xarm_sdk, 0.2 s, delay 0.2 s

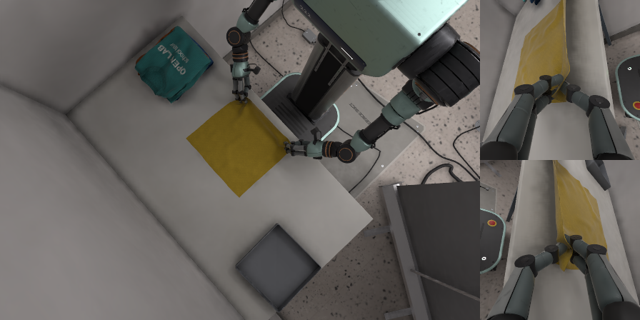R 257 -149 33, 49 67 -56, 75 0 67, 0, tips 0 3 141, 12 6 147, -12 6 147. L 256 102 35, 50 -67 -55, -74 0 -67, 0, tips 0 6 145, 12 -3 146, -12 -2 146. Base. Camera 524 115 1322, -7 -7 -99, -74 67 0
right.set_servo_cartesian([257.1, -149.0, 33.4, 129.9, -29.9, 120.9])
right.set_gripper_position(0)
right.move_thumb(0.0, 2.8, 141.1)
right.move_index(11.5, 5.6, 147.4)
right.move_middle(-11.5, 5.6, 146.8)
left.set_servo_cartesian([256.2, 102.5, 34.6, -129.4, -29.8, -121.1])
left.set_gripper_position(0)
left.move_thumb(0.0, 6.3, 144.6)
left.move_index(11.5, -2.7, 146.0)
left.move_middle(-11.5, -2.2, 146.0)
base.move(0.0, 0.0, 0.0)

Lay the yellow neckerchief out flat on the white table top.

right.set_servo_cartesian([263.4, -148.9, 37.9, 129.8, -29.9, 121.0])
right.set_gripper_position(266)
right.move_thumb(0.0, -28.9, 145.3)
right.move_index(11.5, 25.6, 145.9)
right.move_middle(-11.5, 25.8, 146.0)
left.set_servo_cartesian([262.8, 103.0, 38.3, -129.4, -29.8, -121.1])
left.set_gripper_position(235)
left.move_thumb(0.0, 26.1, 145.4)
left.move_index(11.5, -25.2, 146.5)
left.move_middle(-11.5, -25.5, 146.5)
